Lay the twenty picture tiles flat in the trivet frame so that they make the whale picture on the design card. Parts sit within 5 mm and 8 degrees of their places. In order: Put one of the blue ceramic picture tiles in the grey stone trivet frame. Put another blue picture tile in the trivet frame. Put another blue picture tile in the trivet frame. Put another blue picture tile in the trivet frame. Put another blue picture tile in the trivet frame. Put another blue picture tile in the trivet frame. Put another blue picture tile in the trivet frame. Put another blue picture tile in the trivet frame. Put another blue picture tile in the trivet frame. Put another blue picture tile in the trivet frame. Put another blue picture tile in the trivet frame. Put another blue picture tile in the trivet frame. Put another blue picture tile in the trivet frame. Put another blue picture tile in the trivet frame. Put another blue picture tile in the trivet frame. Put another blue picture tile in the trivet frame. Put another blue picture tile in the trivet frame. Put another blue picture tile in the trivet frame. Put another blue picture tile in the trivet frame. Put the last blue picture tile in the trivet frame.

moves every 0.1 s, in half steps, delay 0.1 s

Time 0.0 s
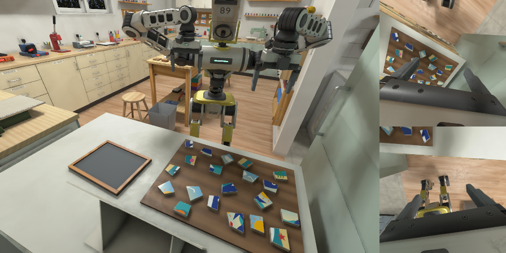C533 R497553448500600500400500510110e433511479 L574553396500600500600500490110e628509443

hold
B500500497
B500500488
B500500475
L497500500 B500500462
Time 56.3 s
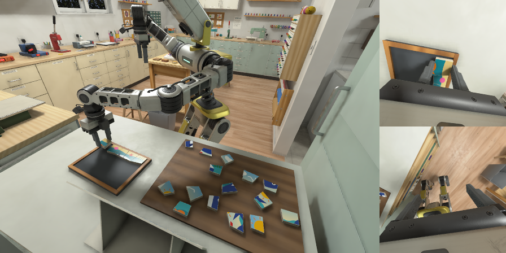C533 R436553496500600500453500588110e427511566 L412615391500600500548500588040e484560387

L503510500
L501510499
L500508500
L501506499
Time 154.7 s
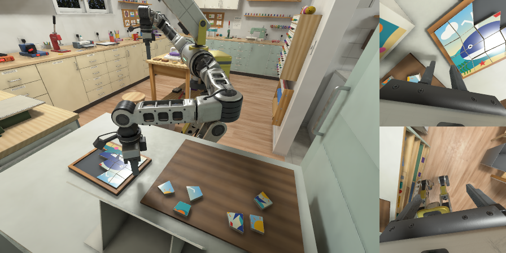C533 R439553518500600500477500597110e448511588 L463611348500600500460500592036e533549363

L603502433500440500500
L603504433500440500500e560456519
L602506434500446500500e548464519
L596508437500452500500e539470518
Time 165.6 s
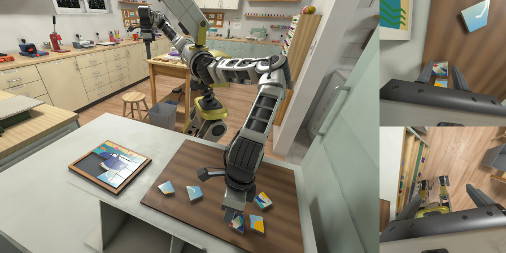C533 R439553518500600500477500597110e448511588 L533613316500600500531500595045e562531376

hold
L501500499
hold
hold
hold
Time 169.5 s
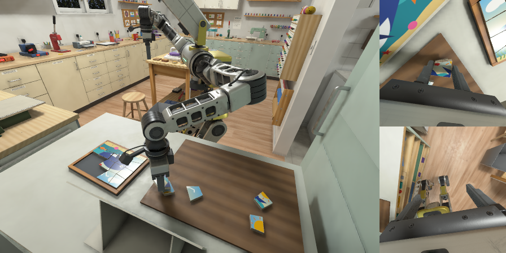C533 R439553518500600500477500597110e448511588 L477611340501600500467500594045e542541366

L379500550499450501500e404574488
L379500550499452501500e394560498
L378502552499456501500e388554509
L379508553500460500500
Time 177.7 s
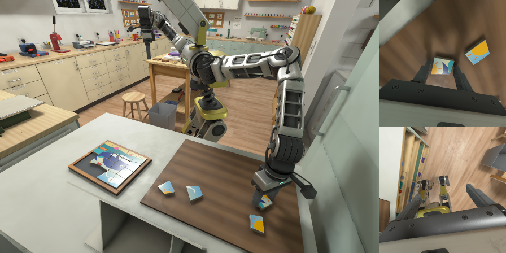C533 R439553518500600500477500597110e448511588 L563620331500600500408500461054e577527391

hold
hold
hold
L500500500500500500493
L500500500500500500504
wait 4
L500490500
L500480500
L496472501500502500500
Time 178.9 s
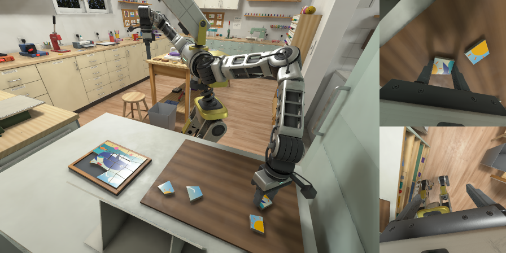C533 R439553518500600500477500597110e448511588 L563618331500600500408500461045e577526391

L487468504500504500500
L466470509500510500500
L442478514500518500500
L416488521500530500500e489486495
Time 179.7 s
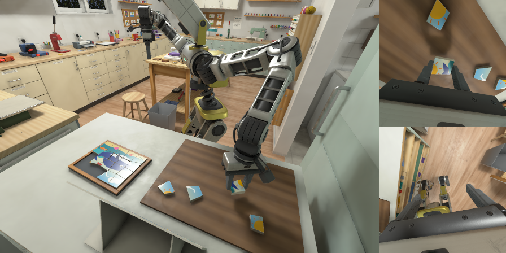C533 R439553518500600500477500597110e448511588 L535611339501600500400501498045e571520388

L380500532501558501500e465520458
L382500531500558500500
L382500531500558500500
L380500532501556501500
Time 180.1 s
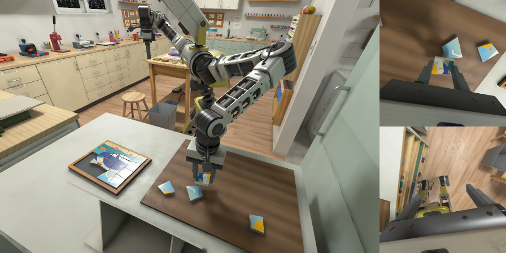C533 R439553518500600500477500597110e448511588 L509611346501600500409501541045e562525378

L380500532501556501500
L380500532499558501500
L382500531499558501500
L382500531500558500500
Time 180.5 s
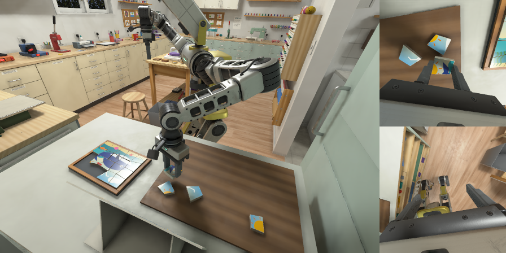C533 R439553518500600500477500597110e448511588 L482611353500600500435500576045e547537368

L382500531500556500500
L380500532500556500500
L380500532501558501500
L380502532500558503500e384562502
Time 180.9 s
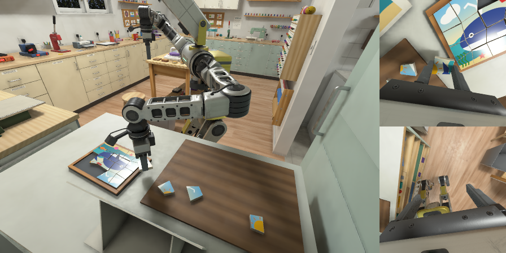C533 R439553518500600500477500597110e448511588 L456611360501600500474500597045e525555363

L380502532499558501500e381546514
L379502533499558501500
L382508533500556500500
L385512530500550500500
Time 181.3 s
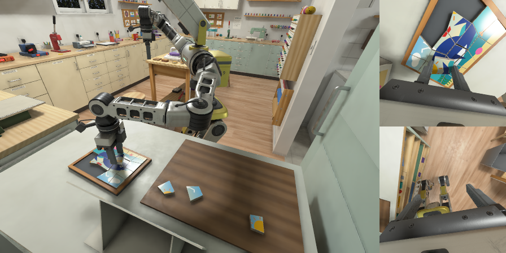C533 R439553518500600500477500597110e448511588 L433611366500600500512500599045e505562366

L390514530499544501500
L409514526499534501500
L432514518499522501500
L458510509500512503500
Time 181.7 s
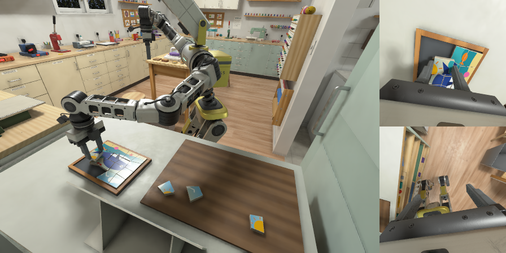C533 R439553518500600500477500597110e448511588 L410614372501600500544500590045e481565377

L480506503501506501500
L494502500500502500500
hold
hold
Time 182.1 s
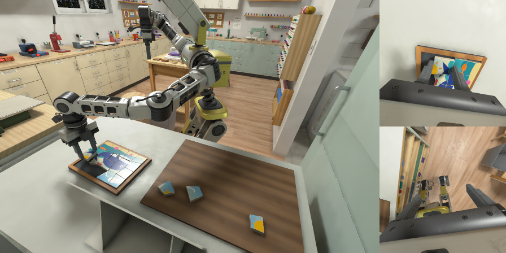C533 R439553518500600500477500597110e448511588 L404615374501600500550500587045e476564381

L500500500
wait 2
L499502499
L499504499504500499500
L499506499506500497500
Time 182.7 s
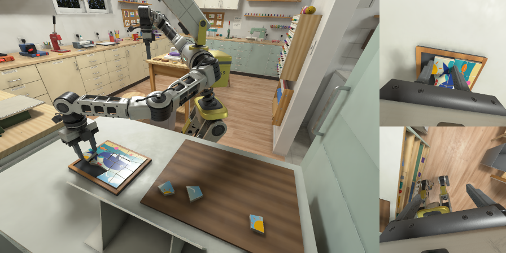C533 R439553518500600500477500597110e448511588 L404616374501600500550499587045e475564381

L500508500
L501508501
L504506501
L503506500504500499500
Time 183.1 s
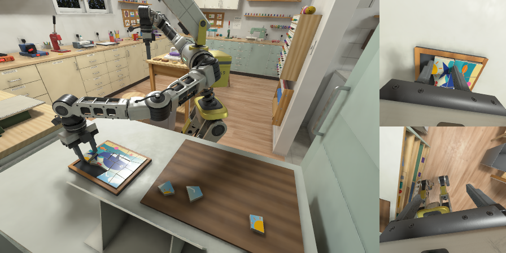C533 R439553518500600500477500597110e448511588 L404618374502600502550497587045e475565382

L501506499510500496500
L500506500508500494500
L500506500
L500504500500500500500
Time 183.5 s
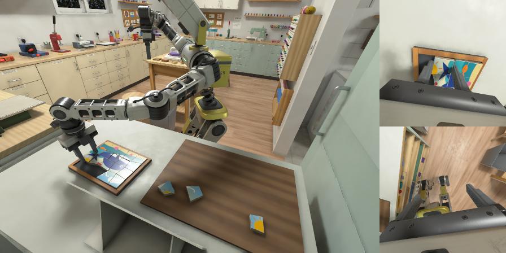C533 R439553518500600500477500597110e448511588 L404619374505600507550491586045e472564384

L500504500
hold
hold
L500502500500500500510
L500502500500500500503
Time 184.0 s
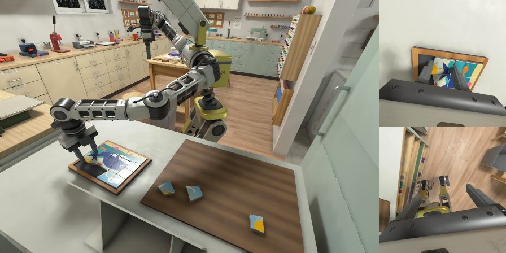C533 R439553518500600500477500597110e448511588 L404619374504600507550492586045e473565384

hold
L500500500
hold
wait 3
L500490500
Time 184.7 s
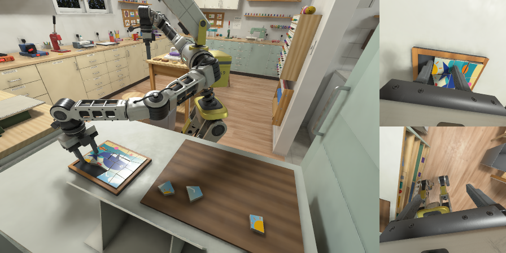C533 R439553518500600500477500597110e448511588 L404620374504600507550491586048e473565384

L501480499500498500500
L504472499500496500500
L514470497500492500500
L532472489499478499500
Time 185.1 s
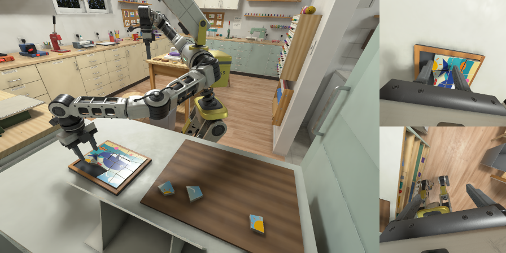C533 R439553518500600500477500597110e448511588 L406614373504600507547492588048e475563382

L555480481496464499500
L580490472493448502500
L600496463490434502500
L611498460492426500500
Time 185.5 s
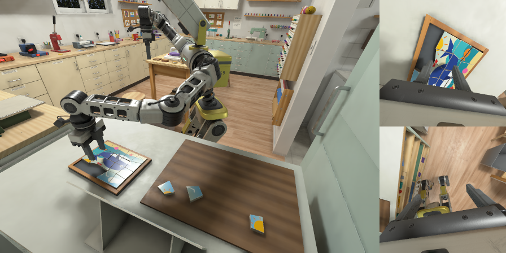C533 R439553518500600500477500597110e448511588 L422611367501600503511497599048e493564370

L614500460493422502500
L617500460496422501500
L617500460500424500500
L617500460503424500500
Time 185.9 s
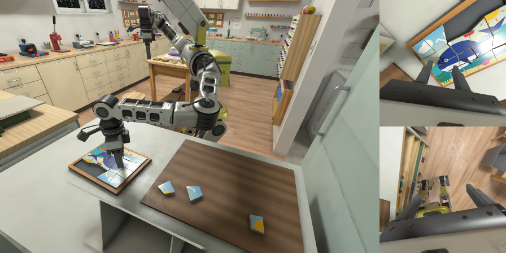C533 R439553518500600500477500597110e448511588 L444611359500600499461501592048e513560364

L615500461501422499500
L615500461500422500500
L617500460500422500500
L618502461501424499500e581424531
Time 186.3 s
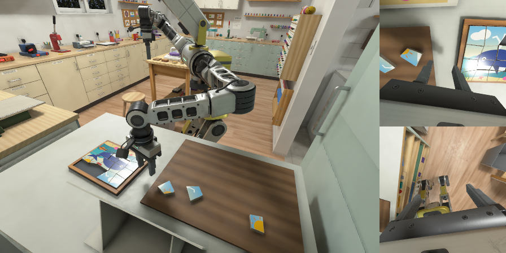C533 R439553518500600500477500597110e448511588 L470611351500600500416500555048e537545364

L615504461501424499500e571438535
L612506461500426500500e562446537
L608508463500430500500
L590508470500442500500
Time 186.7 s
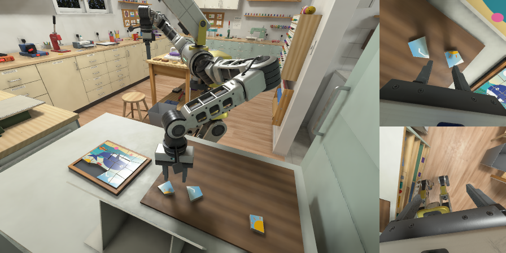C533 R439553518500600500477500597110e448511588 L495612342499600500400499500048e553531371

L566506478500456497500
L541504486500472497500
L518504493500486500500
L508502497
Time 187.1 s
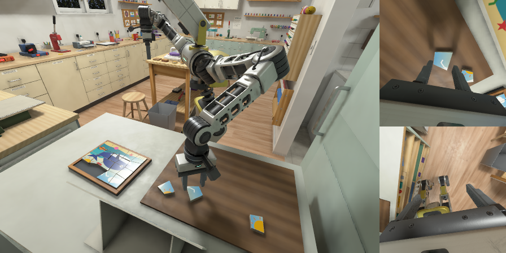C533 R439553518500600500477500597110e448511588 L508614338500600500404500471048e558525376

L501500499
hold
hold
hold
L500510500500500500504
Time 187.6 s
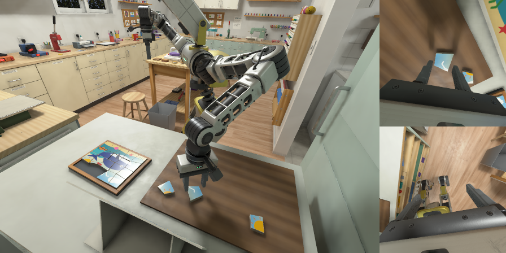C533 R439553518500600500477500597110e448511588 L508614337500600500405500470048e559525376

L500520500
L500524500
L500522500
L500518500
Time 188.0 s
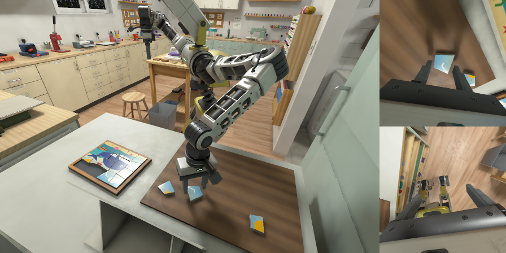C533 R439553518500600500477500597110e448511588 L508617338500600500405500470052e558526375

L500512500
hold
hold
hold
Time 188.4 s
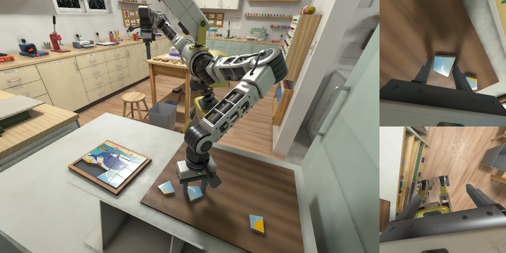C533 R439553518500600500477500597110e448511588 L508620337500600500405500470052e557527375

L500500500500500500485
hold
hold
hold
L500500500500500500493
L500500500500500500504
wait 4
L499490501
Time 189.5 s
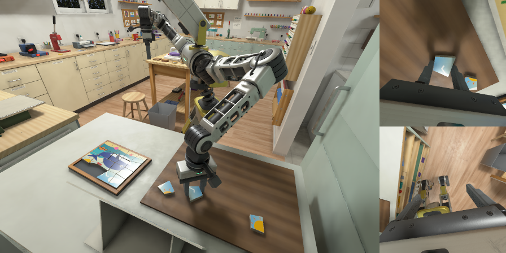C533 R439553518500600500477500597110e448511588 L508620337500600500405500470042e557527375

L499480501500502500500
L496472501500506500500
L486468503500514500500
L461472506500534500500e497512494
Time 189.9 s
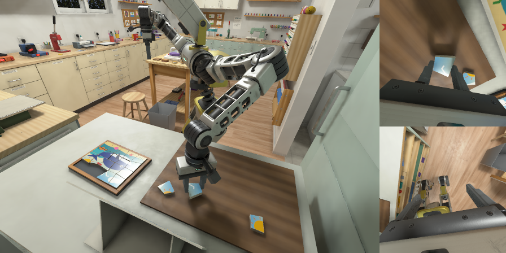C533 R439553518500600500477500597110e448511588 L507614338500600500403500475042e558525376

L434478511500556500500
L406488517500574500500
L387496522500586500500
L376500525500592500500
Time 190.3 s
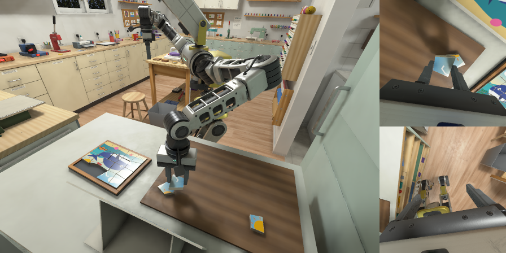C533 R439553518500600500477500597110e448511588 L491611341500600500402500520042e553530372

L373500525500594500500
L373500525500592500500
L373500525499592501500
L373504525499594501500
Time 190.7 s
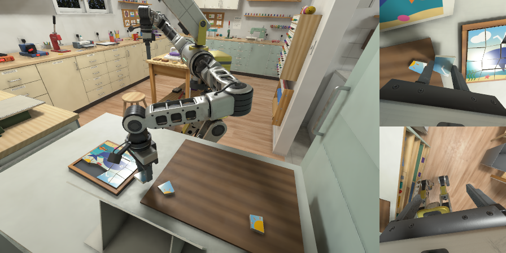C533 R439553518500600500477500597110e448511588 L463611346501600500438500579042e535547364

L373508525500594500500e377564507
L373512525500592500500
L379512525499590501500
L399514522500582503500
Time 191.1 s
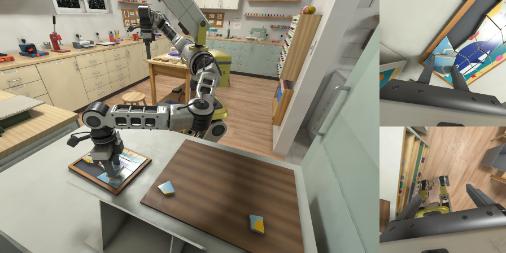C533 R439553518500600500477500597110e448511588 L435613352501600500504500600042e509562365

L421514516501568501500
L452510509499544501500
L476504505499522501500
hold
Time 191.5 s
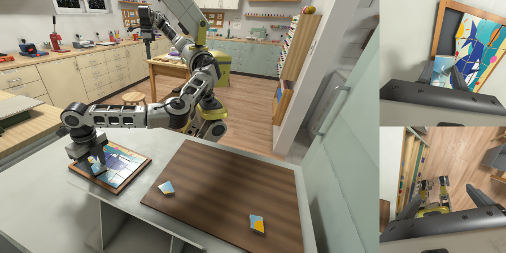C533 R439553518500600500477500597110e448511588 L420615355500600500546500589042e490564372

L500502500500502500500
L500502500
hold
hold
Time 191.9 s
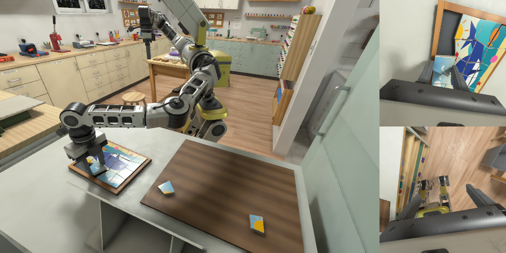C533 R439553518500600500477500597110e448511588 L420615355500600500547500588042e490564372

hold
L500502500501500499500
L501506499506500497500
L501508499
L501508499503500500500
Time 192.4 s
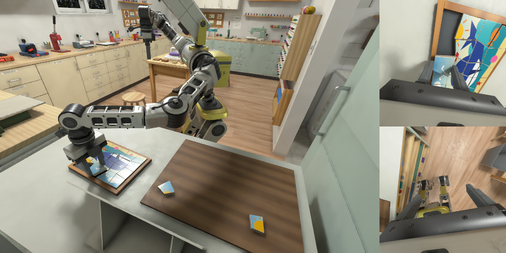C533 R439553518500600500477500597110e448511588 L420616355502600503547497588042e489565372

L501508501
L506506503
L507504501503500497500
L503504500507500496500
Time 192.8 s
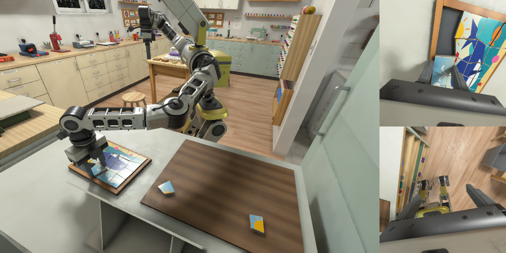C533 R439553518500600500477500597110e448511588 L421618355502600503547496588042e490565372

L500506500507500496500
L500508500504500499500
L500506500
L500504500
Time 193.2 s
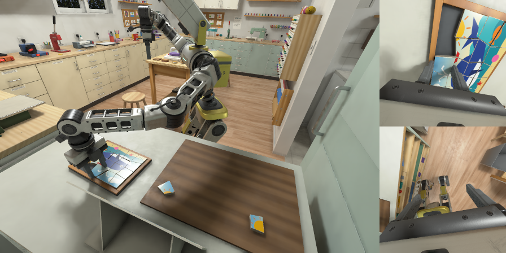C533 R439553518500600500477500597110e448511588 L421619355504600508547491588042e488565373

hold
hold
L500502500501500499510
L500502500501500499503
hold
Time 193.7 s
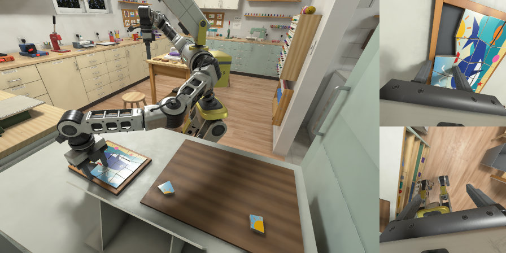C533 R439553518500600500477500597110e448511588 L421620355505600508547491588052e487565373

hold
hold
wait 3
L500490500
L500480500
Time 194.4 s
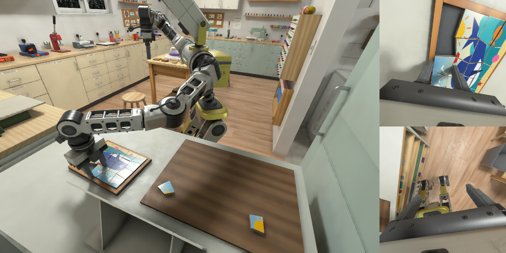C533 R439553518500600500477500597110e448511588 L421619355505600508547491588045e487565374

L503472500499496501500
L507470498499486499500
L517472494497466497500
L530478492497446497500
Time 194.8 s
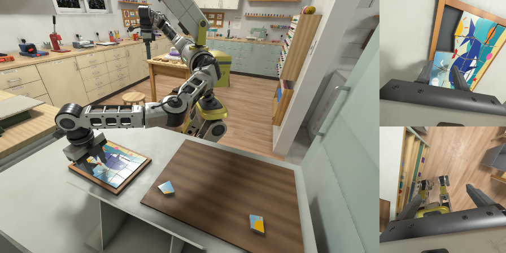C533 R439553518500600500477500597110e448511588 L422613355504600507540491591045e488564372

L551488488496428496500
L565494482493414496500
L577500477492408500500
L586500477490408502500
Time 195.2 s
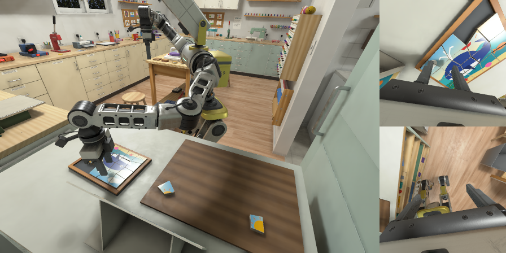C533 R439553518500600500477500597110e448511588 L434611352503600505483496599045e500563368

L592500477493408502500
L592500477496408501500
L593500476497406500500
L593500476499406499500
